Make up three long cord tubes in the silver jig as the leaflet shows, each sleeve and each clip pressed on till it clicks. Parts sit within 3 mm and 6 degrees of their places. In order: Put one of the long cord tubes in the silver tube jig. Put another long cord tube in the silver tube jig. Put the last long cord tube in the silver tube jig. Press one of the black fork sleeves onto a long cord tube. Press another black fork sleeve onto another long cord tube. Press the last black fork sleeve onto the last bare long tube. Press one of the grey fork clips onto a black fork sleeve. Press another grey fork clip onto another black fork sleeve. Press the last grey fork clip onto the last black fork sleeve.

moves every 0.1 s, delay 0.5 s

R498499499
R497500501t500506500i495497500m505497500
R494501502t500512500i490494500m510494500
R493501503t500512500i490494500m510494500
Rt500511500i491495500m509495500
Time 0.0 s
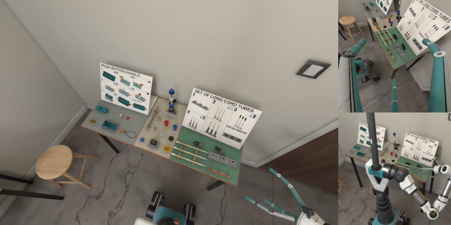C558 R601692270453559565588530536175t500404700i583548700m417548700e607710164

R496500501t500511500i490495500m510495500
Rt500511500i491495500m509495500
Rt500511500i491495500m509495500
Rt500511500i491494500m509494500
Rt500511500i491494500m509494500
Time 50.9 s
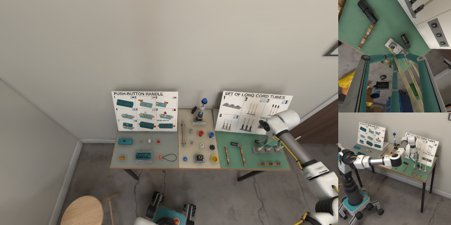C558 R644728335517598494597485518004t500491699i507506698m495505698e632647246

R498500498504504497500
R498501498506506495500
R497502497507507494500
R497502497507507494500
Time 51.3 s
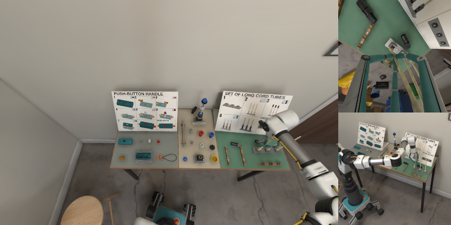C558 R644728334517598494597484518004t500490699i507505698m495505698e632647246

R498502498506506495500
R498502498504504497500m503496499
R499503499
R499503499
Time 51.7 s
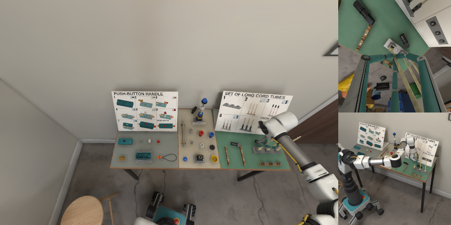C558 R644729335521598499597479512004t500490699i507505698m495505698e634648243

R499504499
R498505499
R498506499e500501501
R498505499e500501501
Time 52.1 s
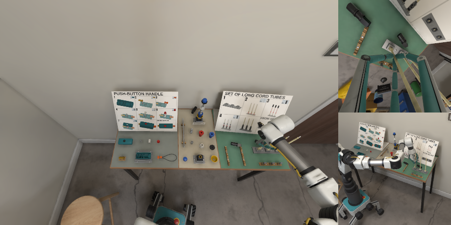C558 R645730334525597502597475505004t500490699i507505698m495504699e634649241

Re500501500
hold
hold
hold
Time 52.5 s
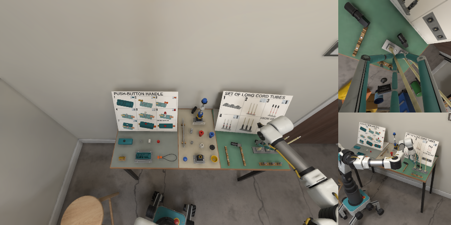C558 R645732334525597502597475505004t500490699i507505698m494504699e634650241

R499502500
R499505499i498497499m502498498
Rt500501500i499499500m501499500
Rt500499500i501500500m499500500
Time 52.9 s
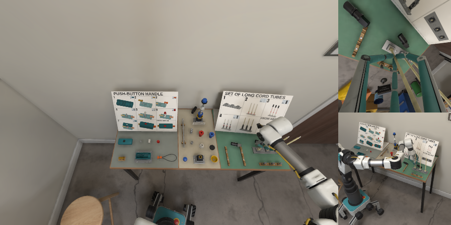C558 R644732334525597503597474505004t500490699i507505698m494504699e634649241

Rt500498500i501501500m499501500
Rt500498500i502501500m498501500
Rt500497500i502501500m498501500
Rt500496500i504502500m494503500
Rt500496500i504502500m494503500
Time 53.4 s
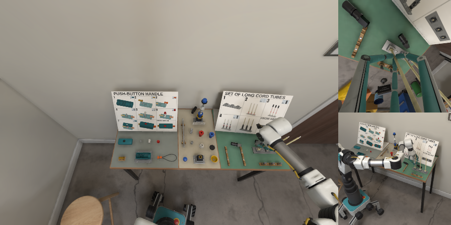C558 R644734334525597502597475505005t500490699i507506699m494504699e634650241

Ri504501501m495502501
hold
Rt500499501i502500501
Rm499500500
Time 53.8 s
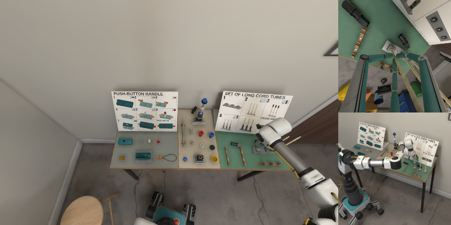C558 R644734334525597502597475505012t500486699i510507699m491506699e634650241

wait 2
R490493499
R480487499t500498500i502501500m498501500
R470482501500498499500t500492500i507504500m493504500
R464481503500495499500t500490500i509505500m491505500e497492507
R460482507500492498500e495490512
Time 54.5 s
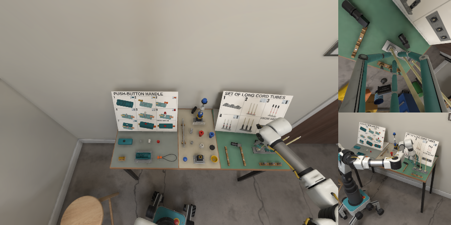C558 R644734334525597502597475505021t500483700i515508700m485508700e634650241

R457482510499489497500
R453482513499486496500
R449481516499485496500
R444478519498483496500e486487529
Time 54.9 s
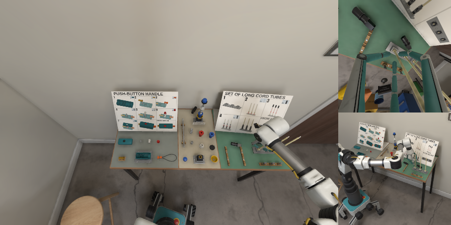C558 R639731334526597503596474506032t500477700i519511700m480511700e634649241

R439474521498482496500
R435471522498482496500
R434469523497482496500
R435467524497482496500e472481540
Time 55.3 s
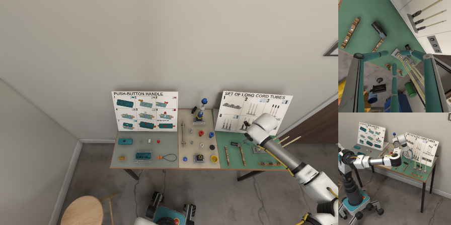C558 R625725338528596506594471518043t500472700i524514700m476514700e633646246

R435466524497483496500e469480540
R436466525497484497500e466478539
R437465525497485497500e464478537
R438464526497485498500
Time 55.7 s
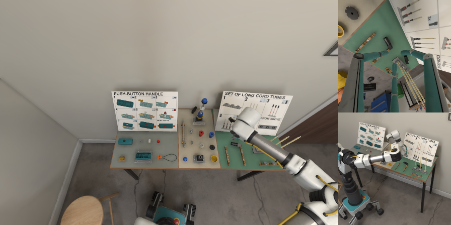C558 R607718345531595509587467536043t500472700i524514700m476514700e628642256

R439464527497485498500
R441464527497486499500
R444466528497487499500
R447468527497487500500e458486527
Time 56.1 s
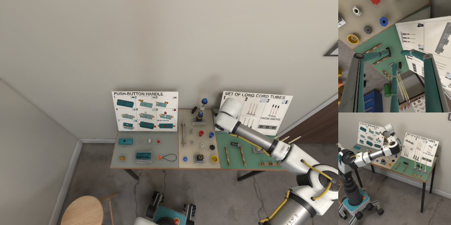C558 R585706354533593513576465555043t500472700i524514700m476514700e615633272

R450470528497488500500e456487526
R452473529497488501500e456490524
R453475530497488501500e454492523
R455480534497487501500
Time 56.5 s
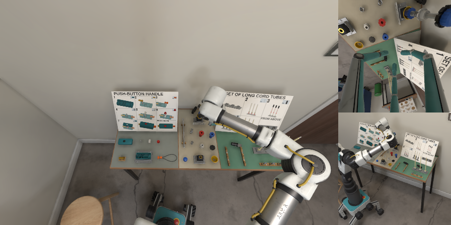C558 R566694363533593514566466567043t500472700i524514700m476514700e602627282

R457482538497486501500
R460491541498484502500
R466502543498484503500
R476517544498483503500
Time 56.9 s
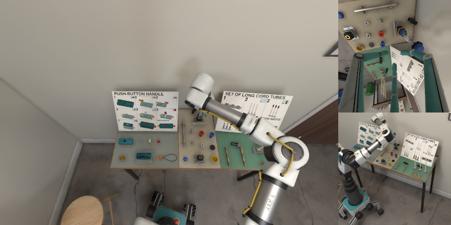C558 R551686373530594515557470577043t500472700i524514700m476514700e587623291

R486529542499484503500
R495539538500485502500
R503545532500486501500e484530511
R508549527501487500500e491529509
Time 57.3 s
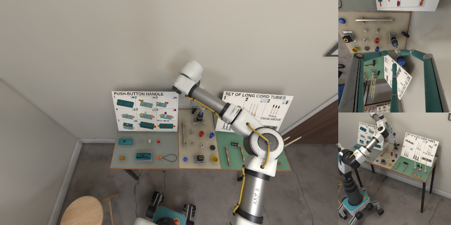C558 R539682384526595516546473585043t500472700i524514700m476514700e575623296

R510551522501488499500
R512551519502490499500
R514552516502491498500
R514551514501492498500
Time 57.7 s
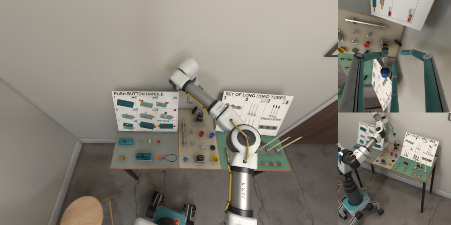C558 R535692397520596517531477592043t500472700i524514700m476514700e564631302

R513549511501492497500
R511545509501493497500
R510542507501493496500
R509539506501494496500e494522502
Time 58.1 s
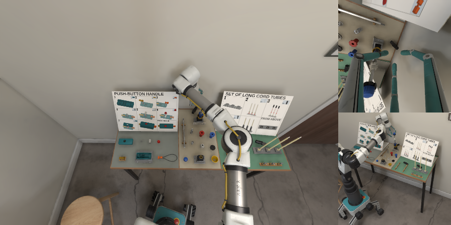C558 R539709405518596520519476595043t500472700i524514700m476514700e562640305

R508537505501495495500
R507534504501496495500
R505530503500496495500
R503520501
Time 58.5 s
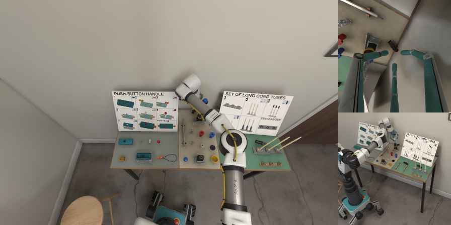C558 R543724409519596522510475596043t500472700i524514700m476514700e562650306

hold
hold
hold
hold
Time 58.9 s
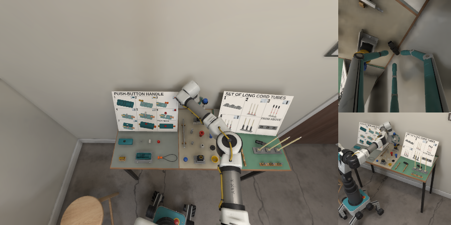C558 R546736411523594524504474597043t500472700i524514700m476514700e560657306

hold
hold
R500499498
hold
